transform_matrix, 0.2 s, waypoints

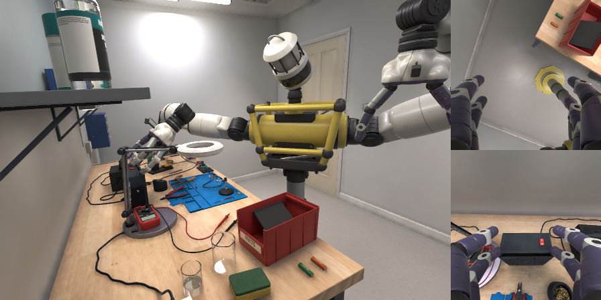R 597 -638 210, 64 -45 -63, -57 -82 1, 134, tips 30 -80 234, 29 79 235, -29 77 234, -29 -77 234. L 480 400 351, 0 0 -100, -17 -99 0, 202, tips 29 117 235, 29 -117 235, -29 -117 235, -29 117 235. Camera 1323 229 498, -86 -45 -23, -45 89 -6
right matrix: 0.519 -0.572 0.636 0.597 -0.351 -0.820 -0.451 -0.638 0.779 0.011 -0.627 0.210; gripper: 0.134; thumb: 0.030 -0.080 0.234; index: 0.029 0.079 0.235; middle: -0.029 0.077 0.234; ring: -0.029 -0.077 0.234
left matrix: 0.985 -0.172 0.000 0.480 -0.172 -0.985 -0.001 0.400 0.000 0.001 -1.000 0.351; gripper: 0.202; thumb: 0.029 0.117 0.235; index: 0.029 -0.117 0.235; middle: -0.029 -0.117 0.235; ring: -0.029 0.117 0.235

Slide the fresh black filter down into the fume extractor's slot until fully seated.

right matrix: 0.521 -0.571 0.635 0.597 -0.351 -0.821 -0.451 -0.638 0.778 0.012 -0.628 0.210; gripper: 0.143; thumb: 0.030 -0.084 0.234; index: 0.029 0.084 0.235; middle: -0.029 0.037 0.232; ring: -0.029 -0.036 0.232
